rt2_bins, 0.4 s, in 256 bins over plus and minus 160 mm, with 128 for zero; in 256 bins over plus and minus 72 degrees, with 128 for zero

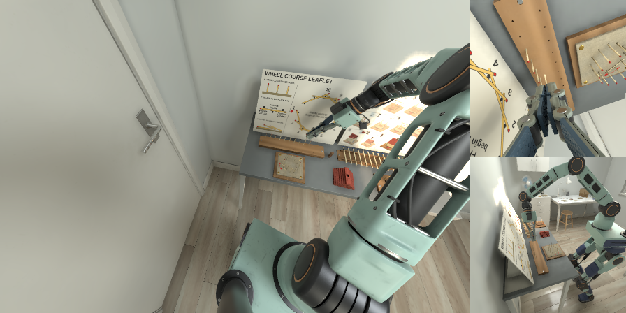R 560 86 107, -18 45 -87, -97 -21 9, 1. Camera -18 168 650, 48 26 -84, 47 -88 0

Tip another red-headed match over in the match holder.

0 100 193 135 84 125 120 255
